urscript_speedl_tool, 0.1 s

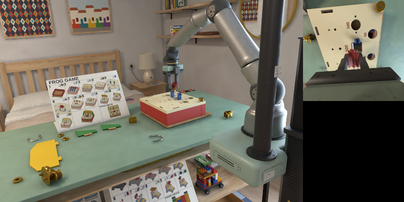R 107 322 1314, 0 100 0, 86 0 51, 31. Base. Camera 502, -2 29 96, 100 7 0

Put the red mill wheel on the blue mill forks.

speedl(in_tool([0.007, 0.042, 0.067, 0.00, -0.01, 0.06]), a=5)
rq_move(211)
set_base([0.000, 0.000, 0.00])
